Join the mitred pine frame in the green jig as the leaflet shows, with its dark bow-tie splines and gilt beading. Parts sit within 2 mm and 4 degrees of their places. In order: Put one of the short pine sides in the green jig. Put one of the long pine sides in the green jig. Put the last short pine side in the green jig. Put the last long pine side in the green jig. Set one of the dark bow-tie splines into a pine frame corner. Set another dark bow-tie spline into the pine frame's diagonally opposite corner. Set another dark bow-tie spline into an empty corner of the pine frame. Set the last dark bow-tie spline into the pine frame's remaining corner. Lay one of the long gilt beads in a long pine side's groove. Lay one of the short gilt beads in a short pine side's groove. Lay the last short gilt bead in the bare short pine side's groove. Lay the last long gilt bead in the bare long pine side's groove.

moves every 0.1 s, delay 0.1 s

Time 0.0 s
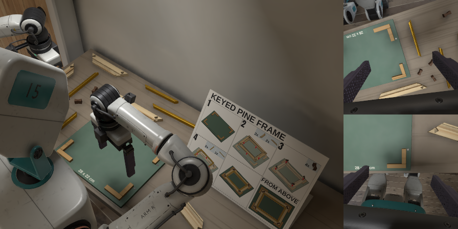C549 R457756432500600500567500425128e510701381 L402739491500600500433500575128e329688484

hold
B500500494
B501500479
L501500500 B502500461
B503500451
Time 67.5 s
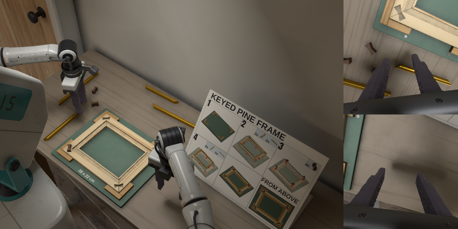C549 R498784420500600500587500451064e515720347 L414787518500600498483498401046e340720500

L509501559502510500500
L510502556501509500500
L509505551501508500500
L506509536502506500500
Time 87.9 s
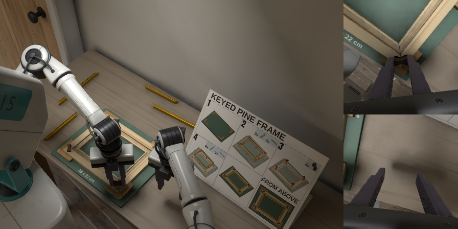C549 R498784420500600500587500451064e515720347 L453792434500600500600500510027e401702483

L501504500500501501500
L500503500
L500504500
L500504500
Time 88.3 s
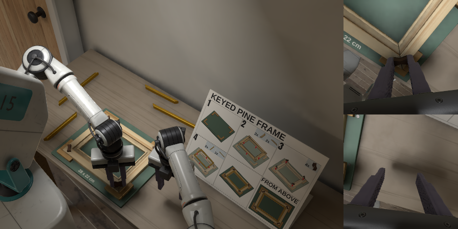C549 R498784420500600500587500451064e515720347 L454794434499600500600501509027e402703483

L500504500
L500504500
L500504500
L500504500
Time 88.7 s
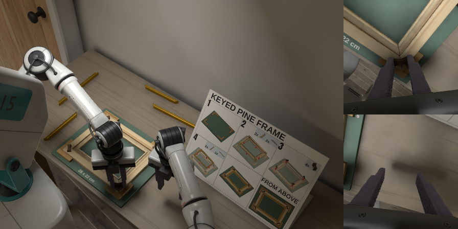C549 R498784420500600500587500451064e515720347 L454796434500600500600501509027e402704483

hold
hold
L500501500500500500519
hold
hold
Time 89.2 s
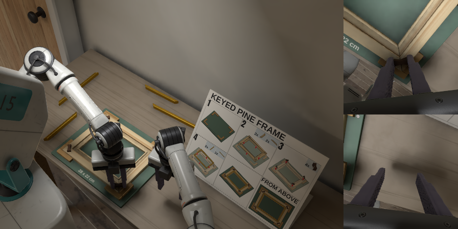C549 R498784420500600500587500451064e515720347 L454796434500600500600500509027e402704483

hold
hold
hold
hold
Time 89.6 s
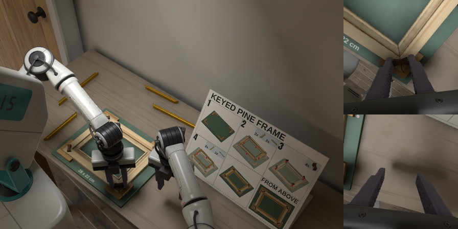C549 R498784420500600500587500451064e515720347 L454796434499600500600501509046e402704483

hold
hold
hold
L500488500
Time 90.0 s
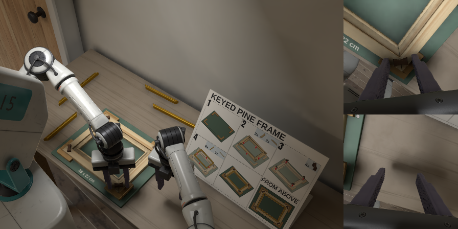C549 R498784420500600500587500451064e515720347 L454796434500600500600500509046e402704483

L500476500
L499472500
L499475500
L500485500
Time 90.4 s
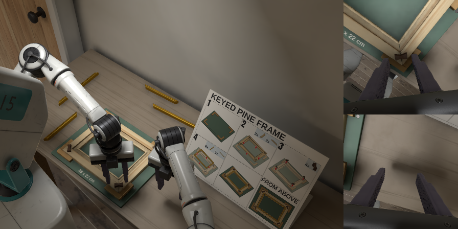C549 R498784420500600500587500451064e515720347 L453785434500600500600500509046e399699482

hold
hold
hold
R496494504
R492486509
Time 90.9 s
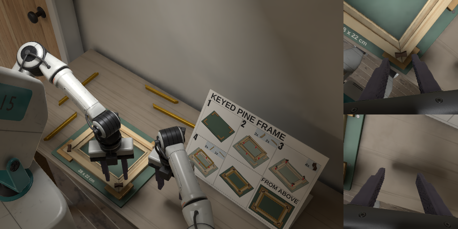C549 R498784420500600500587500451064e515720347 L453784434500600500600500509046e399699482

R487478514
R483473517
R482470519
R483471519
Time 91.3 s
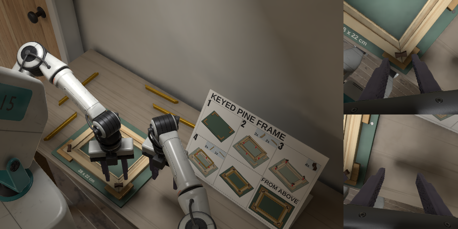C549 R491773427500600500587500451064e512714357 L453784434499600500600501509046e399699482

R486477515
R490484510
R495492505
hold
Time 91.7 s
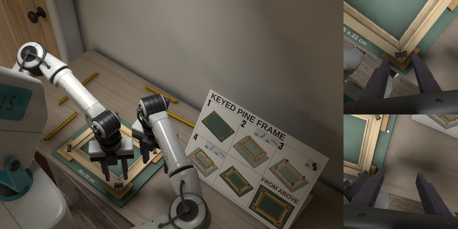C549 R486764433500600500587500451064e508710363 L453784434499600500600501509046e399699482

hold
B501500499
R500500500 B506500489
B515500472
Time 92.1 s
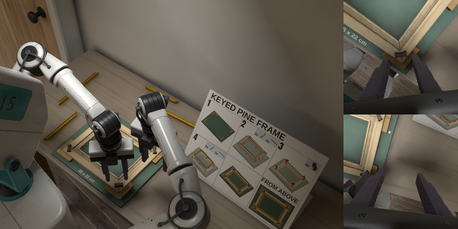C549 R487764432500600500587500450064e509710362 L455784434500600500600500508046e401699483

R502501500 B523499457
L502501500500500500500 B525499454
B520499462
B510500480
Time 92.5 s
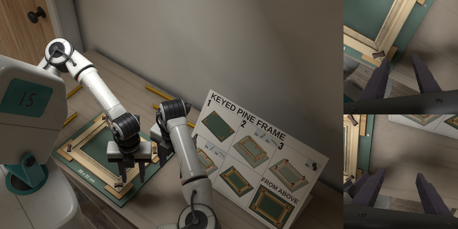C549 R502764426499600500579500439064e514710353 L470784431500600500600500495046e423699486

hold
hold
hold
R501500500
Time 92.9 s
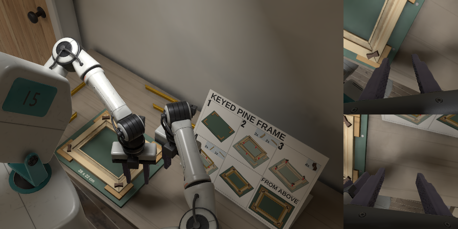C549 R502764425500600500579500439064e515710352 L471784431500600500600500494046e424699487

hold
hold
L502500510500497500490
L505501521500493500500
L508501533500489500500
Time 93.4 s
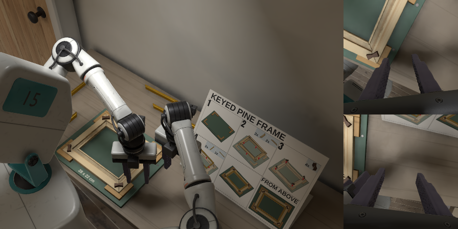C549 R503764425500600500579500439064e514710352 L471784434500600500600500497046e422699489

L511501543500486500500
L512500549500484500500
L513500553501483500500
L513501554501483500500
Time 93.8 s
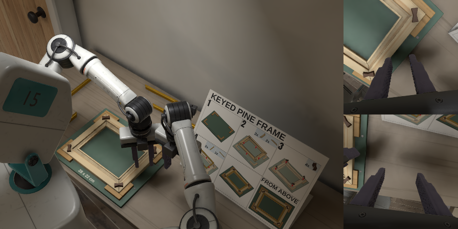C549 R503764425500600500579500439064e515710352 L476784450500600499599500516036e417701494

L513501554500482500500
L513501555500482500500
L513501554501483500500
L513501554501483500500
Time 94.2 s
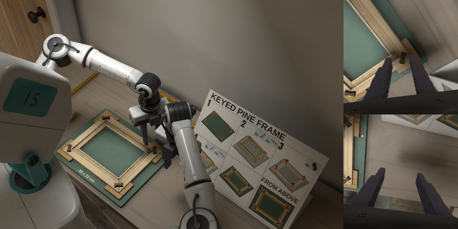C549 R503764425500600500579500439064e515710352 L482785475499600499590501543036e412705499

L514501554501482499500
L514500554501482499500
L513501553501483500500
L513502550501484500500
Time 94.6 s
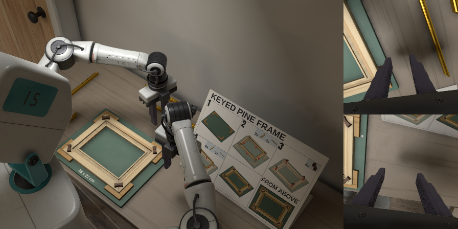C549 R503764425500600500579500439064e515710352 L488785499500600499575501566036e413709500

L512503545501485500500
L508506531501489500500
L505509517501494499500
L503506507
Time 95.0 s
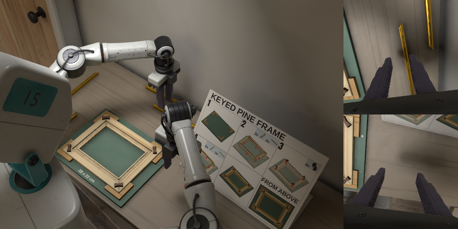C549 R503764425500600500579500439064e514710352 L492787519499600499558501581036e421716497

hold
hold
L501500500501500500500
L500501500
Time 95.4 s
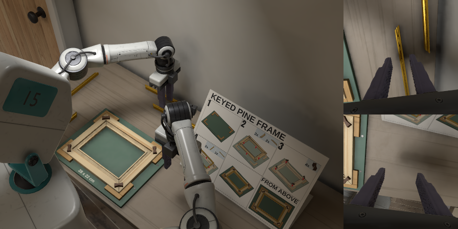C549 R503764425500600500579500439064e514710352 L493788520500600499558500582036e422717497

L500508499
L500516500
L500522500
L500523499
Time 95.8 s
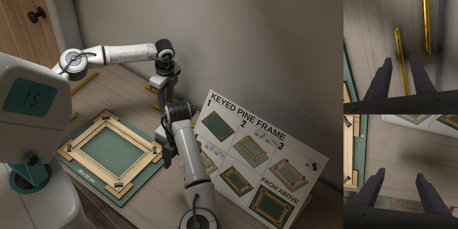C549 R503764425500600500579500439064e515710352 L493793520500600500558500582036e422719497

L500520499
L500515500
L500508500
hold
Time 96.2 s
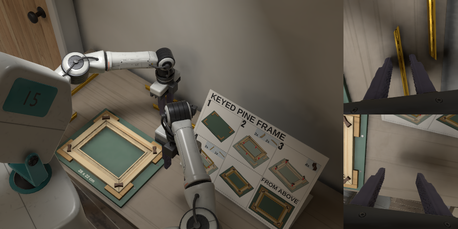C549 R503764425500600500579500439064e515710352 L493801520500600500558500582036e422722498

hold
L500500501500500500464
hold
hold
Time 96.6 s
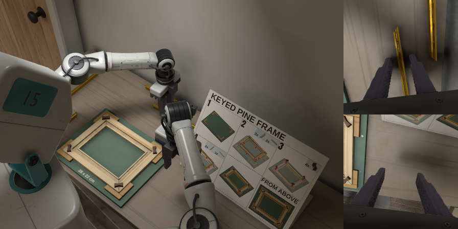C549 R503764425500600500579500439064e515710352 L493801520500600500558500582035e422723498

hold
hold
hold
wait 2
L499488499
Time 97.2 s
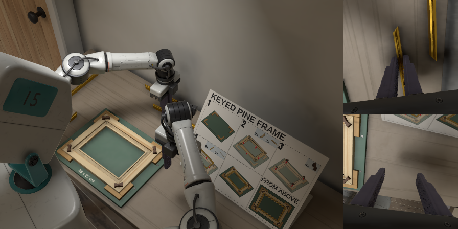C549 R503764425500600500579500439064e515710352 L493801520500600500558500582011e422723498

L497476498
L486468491500501500500
L473468483e467469514
L462475477499502500500
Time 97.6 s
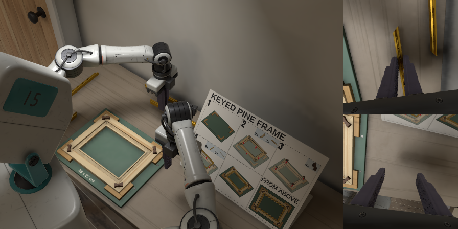C549 R503764425500600500579500439064e515710352 L489791517500600501558499581011e418717500

L455486471499503501500
L450494468499503501500
L449498467499503501500
L450501468
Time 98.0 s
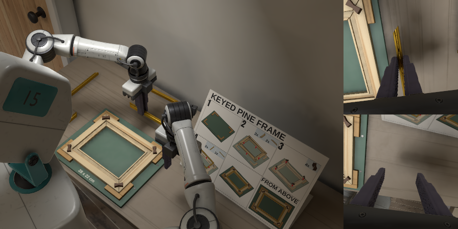C549 R503764425500600500579500439064e515710352 L466785502501600501562499578011e391706508

L454503470499502501500
L466508478e474502503
L480512488499501502500e488502501
L491509494
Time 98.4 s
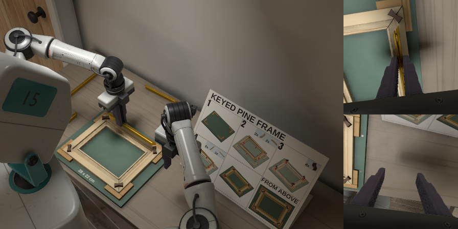C549 R503764425500600500579500439064e514710352 L451788493500600500564500577011e379707510

hold
hold
hold
L497504502
L495508504
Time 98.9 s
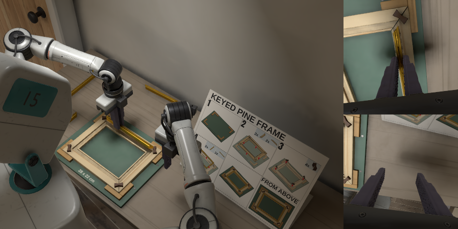C549 R503764425500600500579500439064e514710352 L450789493500600500564500577011e378708510

L496508503
L499507501
L500507500500501500500
L500507500
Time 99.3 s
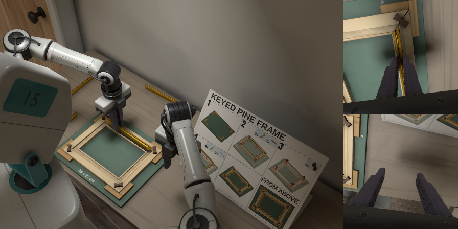C549 R503764425500600500579500439064e514710352 L449792494500600500564500577011e378709511

L500506500
L500504500
L500504500
L500504500
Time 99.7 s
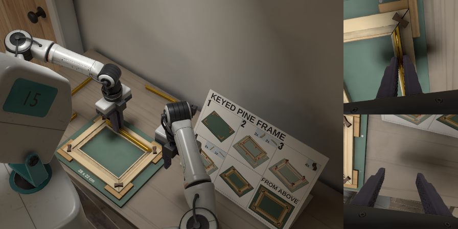C549 R503764425500600500579500439064e514710352 L449795494500600500564500576011e378710511

L500504500
L500504500
L500502500
hold
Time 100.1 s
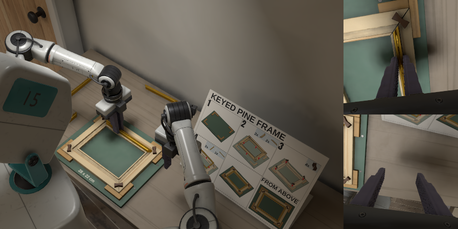C549 R503764425500600500579500439064e514710352 L449796494499600500564500577011e378710511

hold
L500501500500500500525
hold
hold
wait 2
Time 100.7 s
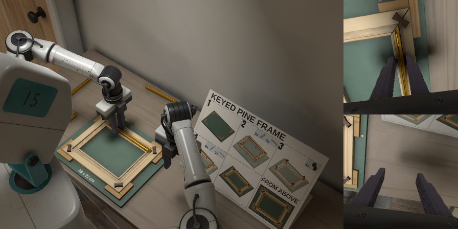C549 R503764425500600500579500439064e514710352 L449796493499600500564500576036e378710511

hold
hold
hold
L501490502
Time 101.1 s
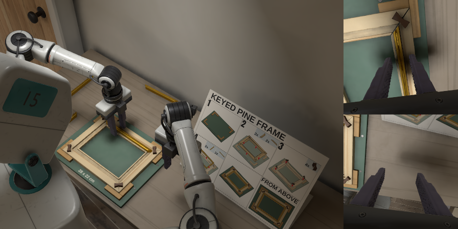C549 R503764425500600500579500439064e514710352 L449796493499600500564500577036e378710511

L504480505
L514479518500499499500
L525484533500498500540
L532490543500498500540e526497497
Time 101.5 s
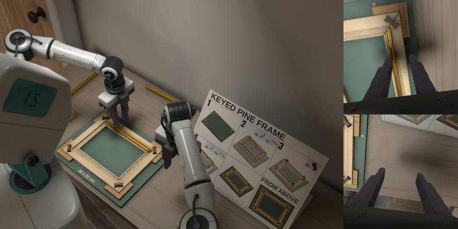C549 R502764425500600500579500439064e514710352 L455788502500600500563500578036e381709510

L535494546500498500540e533498495
L536496547500498500540
L535498547501498499540
L533499544501498499540
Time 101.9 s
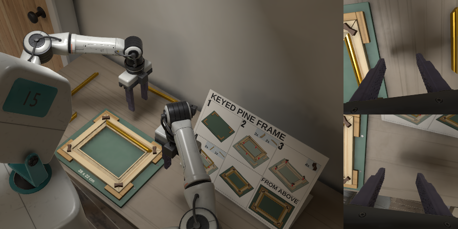C549 R503764425500600500579500439064e514710352 L471786522500600499561501579076e398710507

L529500540501498500500
L523504529
L515509519
L507507510
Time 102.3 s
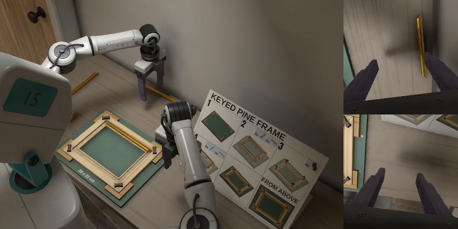C549 R503764425500600500579500439064e514710352 L480787534499600498559502580103e412715503

L503503504
hold
hold
hold
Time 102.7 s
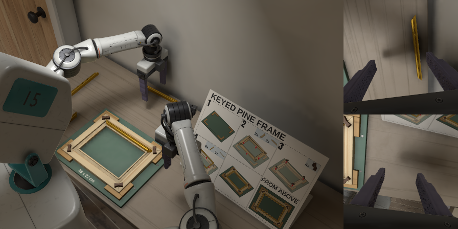C549 R503764425500600500579500439064e514710352 L481788536500600499559501580103e415718501

hold
L500508500
L499516501
L499522501
L500524500
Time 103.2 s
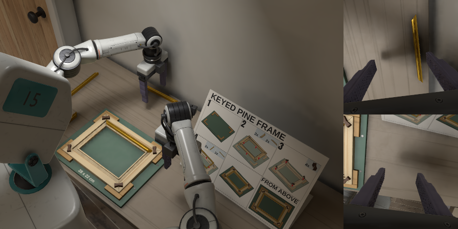C549 R503764425500600500579500439064e514710352 L481793536500600500559501580103e415720502

L500520500
L500515500
L500508500
hold
